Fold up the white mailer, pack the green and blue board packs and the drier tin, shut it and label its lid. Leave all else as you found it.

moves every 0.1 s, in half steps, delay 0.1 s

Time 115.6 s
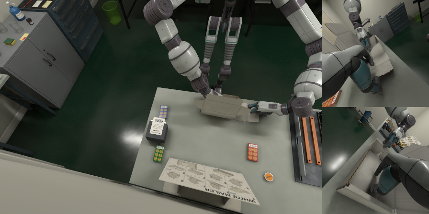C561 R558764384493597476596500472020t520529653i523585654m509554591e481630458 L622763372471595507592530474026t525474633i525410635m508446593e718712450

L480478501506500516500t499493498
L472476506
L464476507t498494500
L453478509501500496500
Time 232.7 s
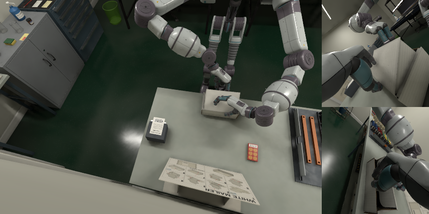C561 R570747409490596473583493445009t521543653i530573654m506572654e459650484 L568746375453587515557543430072t520490653i528395654m506398654e679712426

hold
R499496494
R496488514506502492500 L498518506
R492476538511500483500m499504501 Lt502499500
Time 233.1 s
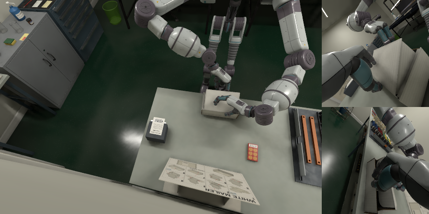C561 R570747410490596474583493445009t521543653i530573654m506572654e458649486 L568746375454587515557542430072t519489653i528395654m506399654e679712426

R476466544514498478500 L497516508489502491500i502504500
R461458537516498477500m500501500 L497512508481502485500
R459458526514498478500m501498499e477434552 L500506507481502485500
R466466516512498482500e491444535 L502506504486500488500
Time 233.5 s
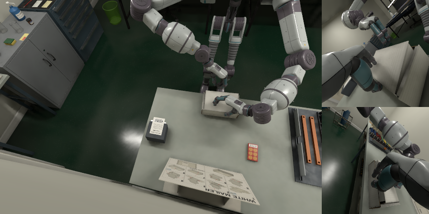C561 R563739418506598484582486445011t521543653i530573654m505575655e452638497 L568749376461592507559531425071t520489653i530397655m506399654e680711425

R471476512512500486500e499448523 L502508501487498491500
R475476505509500489500m500499500e493462524 L500506500487498491500
R485488504e496486514 L499510504484500487500i500499500m500497500e510488492
Re497500505 L498516506484502487500e508488491
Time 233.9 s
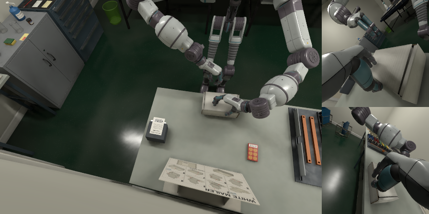C561 R559735420514598490581483445010t521543653i530573654m506574654e451632502 L568750376467594500562521424071t521489653i529396654m506399654e683709425

L497508501487502491500
hold
R499502497 Li502500501
hold
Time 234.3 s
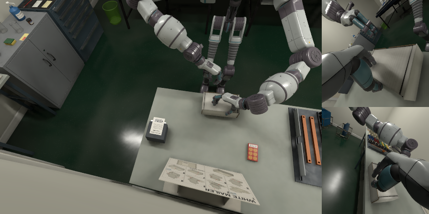C561 R559734421514599490582483445010t521543653i530573654m506573654e451631502 L568749377471595494562515423073t521489653i528395654m506396654e683707424

hold
R492500497t500499500i500501500m500501500 L499512502498498496500i503501501
R460498485498502499500t500495500i500504500m500505500e472548542 L498496499501492496500t500503500i503498500m500497500
R424496473497506498500t500492500i500508500m500508500e456580574 L499478494503484495500i503497500
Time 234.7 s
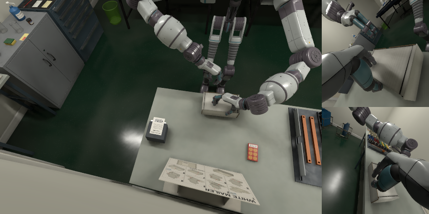C561 R557734420514599490582483445011t521542653i530574654m506574654e449635505 L568749377471596495563515423072t521489653i529396655m506396654e684707424

R405498473493516496500t500489500i500510500m500510500e459568583 L497460493503478495500t501503500i501497500
R406494476489526495500t500490500i500510500m500509500e468542580 L502448494505476496500t500501500i499499500
R416496478486532496500e476530573 L511452495506478499500i498500500
R419500477488536497500 L521460494506478499500t500497500i499501500m500502500
